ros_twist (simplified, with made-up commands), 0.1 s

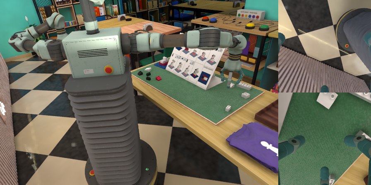R 39 -744 89, -1 2 -100, -85 -52 0, 78, tips 0 -47 147, 41 23 147, -40 23 147. L 344 293 252, 0 0 -100, 0 -100 0, 142, tips 0 82 147, 71 -41 147, -71 -41 147. Base. Camera -985 -262 702, 85 5 -52, 0 -100 -10

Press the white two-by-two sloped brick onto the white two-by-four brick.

right_twist: {linear: {x: 0.104, y: -0.113, z: -0.028}, angular: {x: 0.00, y: 0.00, z: 0.00}}
right_gripper: {position: 0.078}
right_thumb: {thumb_x: 0.000, thumb_y: 0.000, thumb_z: 0.000}
right_index: {index_x: 0.000, index_y: 0.000, index_z: 0.000}
right_middle: {middle_x: 0.000, middle_y: 0.000, middle_z: 0.000}
left_twist: {linear: {x: 0.000, y: 0.000, z: 0.000}, angular: {x: 0.00, y: 0.00, z: 0.00}}
left_gripper: {position: 0.142}
left_thumb: {thumb_x: 0.000, thumb_y: 0.000, thumb_z: 0.000}
left_index: {index_x: 0.000, index_y: 0.000, index_z: 0.000}
left_middle: {middle_x: 0.000, middle_y: 0.000, middle_z: 0.000}
cmd_vel: {linear: {x: 0.000, y: 0.000}, angular: {z: 0.00}}
